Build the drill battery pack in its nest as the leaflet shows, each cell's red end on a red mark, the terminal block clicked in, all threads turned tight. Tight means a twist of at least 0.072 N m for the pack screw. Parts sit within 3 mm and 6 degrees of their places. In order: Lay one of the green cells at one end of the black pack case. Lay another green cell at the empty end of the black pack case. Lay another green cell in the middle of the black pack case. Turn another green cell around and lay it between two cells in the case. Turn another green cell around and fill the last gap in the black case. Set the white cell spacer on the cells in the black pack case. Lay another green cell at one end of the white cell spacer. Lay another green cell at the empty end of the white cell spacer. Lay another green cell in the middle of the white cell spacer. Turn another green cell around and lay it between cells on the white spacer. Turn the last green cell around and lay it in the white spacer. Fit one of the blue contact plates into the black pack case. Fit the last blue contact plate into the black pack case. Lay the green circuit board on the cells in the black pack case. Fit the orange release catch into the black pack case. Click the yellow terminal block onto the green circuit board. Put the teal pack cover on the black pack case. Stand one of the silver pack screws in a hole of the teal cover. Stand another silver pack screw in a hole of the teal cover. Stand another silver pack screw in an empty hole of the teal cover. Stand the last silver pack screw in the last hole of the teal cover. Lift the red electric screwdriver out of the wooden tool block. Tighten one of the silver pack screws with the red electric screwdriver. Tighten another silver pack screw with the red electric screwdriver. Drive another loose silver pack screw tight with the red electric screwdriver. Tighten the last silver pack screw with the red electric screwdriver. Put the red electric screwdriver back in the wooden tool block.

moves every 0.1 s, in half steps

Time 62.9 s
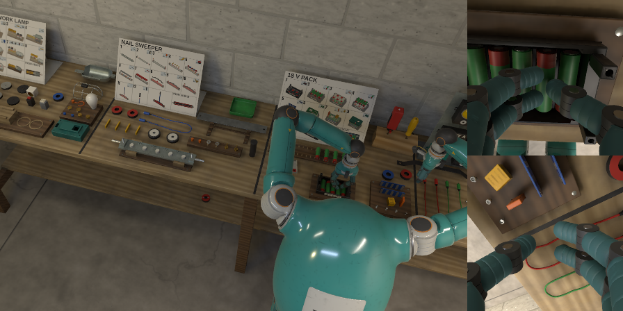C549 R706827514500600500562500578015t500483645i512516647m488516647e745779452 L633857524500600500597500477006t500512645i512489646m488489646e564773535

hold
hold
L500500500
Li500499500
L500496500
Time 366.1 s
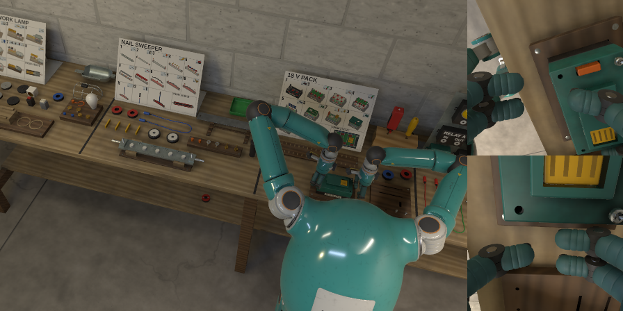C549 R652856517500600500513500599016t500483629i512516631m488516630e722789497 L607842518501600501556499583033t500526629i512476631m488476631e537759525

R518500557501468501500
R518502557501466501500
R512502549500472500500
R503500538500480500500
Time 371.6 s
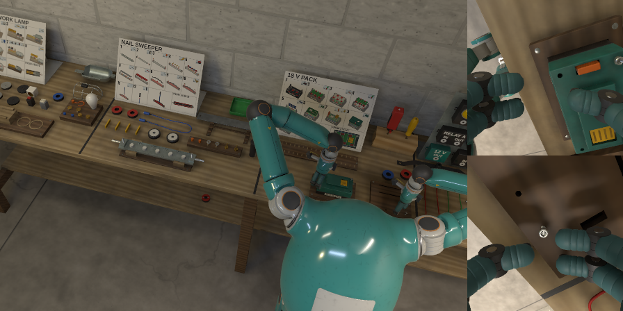C549 R691858497500600501571500571016t500483629i512516631m488516630e751783456 L607842518501600501556499583033t500526629i512476631m488476631e537759525

R500500500
hold
R500502500
R500512500
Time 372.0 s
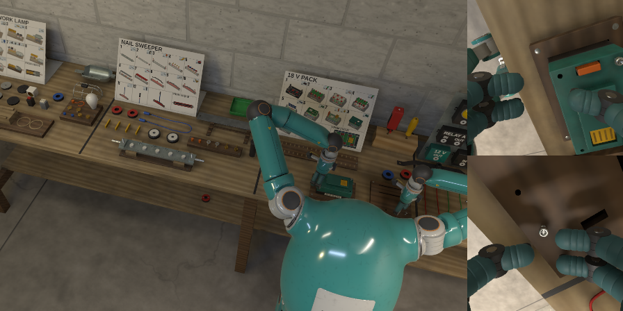C549 R691859497500600500571500571016t500483629i512516631m488516630e751783456 L607842518501600501556499583033t500526629i512476631m488476631e537759525

R499524499
R497528500
R499526501
R500518500
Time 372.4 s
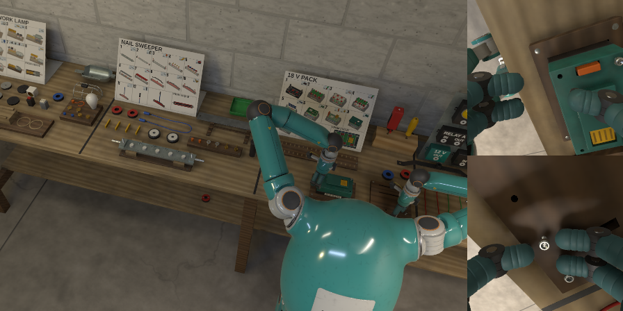C549 R691864497500600500570500571016t500483629i512516631m488516630e751786457 L607842518501600501556499583033t500526629i512476631m488476631e537759525

R500508500
R500502500
hold
Rt500504500i500496500m500496500
Rt500505500i500495500m500495500
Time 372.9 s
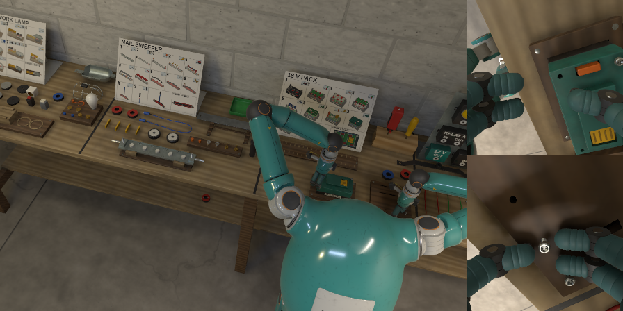C549 R691865497500600500570500571013t500484629i512514631m488515630e751787457 L607842518501600501556499583033t500526629i512476631m488476631e537759525

Rt500505500i500495500
Rt500504500i500495500m500495500
Rt500503500i500495500m500495500
Rt500503500i500495500m500495500
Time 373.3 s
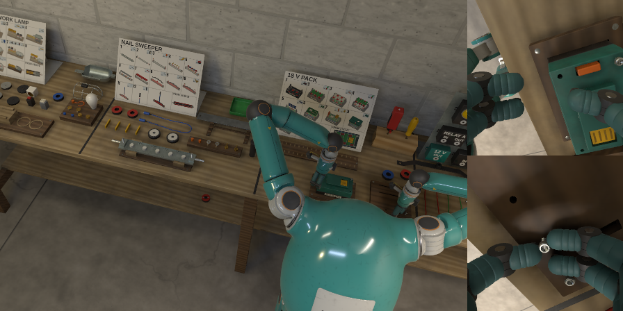C549 R691865497500600500571500571004t500489630i512510631m488510630e751787457 L607842518501600501556499583033t500526629i512476631m488476631e537759525

Rt500498500i500500499m500495500
Rt500500499i500499499m500500499
hold
Rt500502499i500498500m500501500
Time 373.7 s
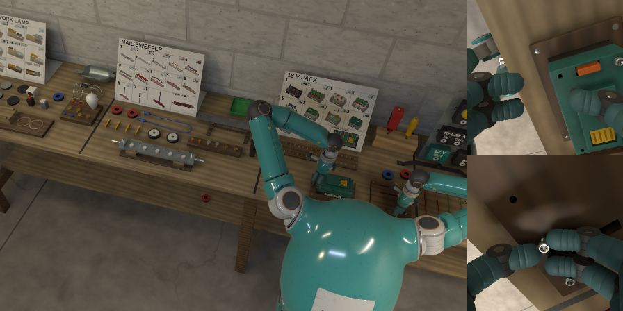C549 R691865497500600500571500571003t500488629i512509631m488507630e751787457 L607842518501600501556499583033t500526629i512476631m488476631e537759525

hold
Ri500498499
hold
hold
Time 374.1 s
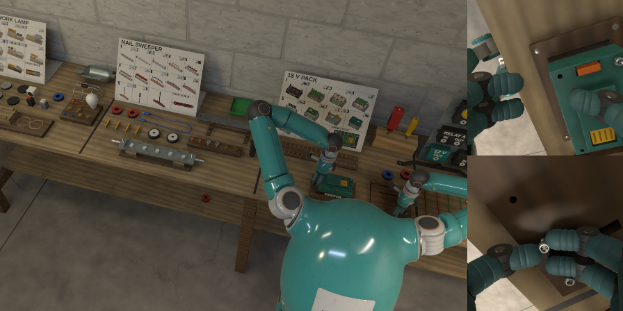C549 R691865497500600500571500571002t500489629i512509631m488507630e751787457 L607842518501600501556499583033t500526629i512476631m488476631e537759525

R500496500
R500490500
R500484500
R500480500
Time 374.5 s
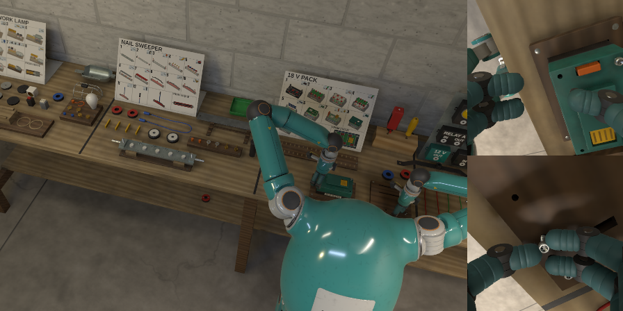C549 R691862497500600500571500571002t500489629i512509631m488507630e751786457 L607842518501600501556499583033t500526629i512476631m488476631e537759525

R497474500
R489470503500502500500
R465470511500512500500
R437470521500520500500
